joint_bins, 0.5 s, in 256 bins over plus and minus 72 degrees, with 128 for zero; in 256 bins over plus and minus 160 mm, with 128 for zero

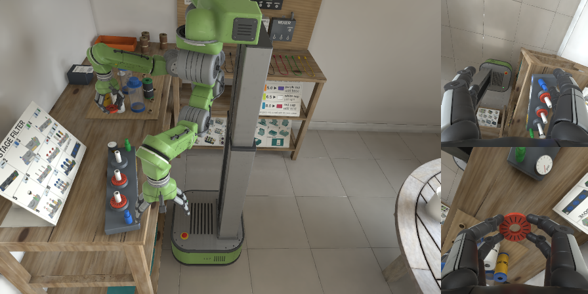R joints -18 -19 89 39 54 -140 33, 475 -67 186, 0 0 -100, 77 63 0, 36, tips 19 -24 146, 18 28 146, -18 29 146, -18 -27 146. L joints 73 -43 96 65 105 165 -136, 180 510 222, 0 0 -100, 98 20 0, 126, tips 18 74 147, 18 -74 147, -18 -74 147, -18 74 147. Torso joints 830. Base. Camera 76 1009 965, -8 -73 -68, -100 4 8

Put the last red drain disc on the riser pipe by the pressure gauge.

101 141 116 123 120 137 143 43 128 128 128 128 128 128 128 128 128 128 128 128 128 128 128 128 128 128 128 255 128 128 128 128 128 128 128 128 128 128 128 128 128 128 128 128
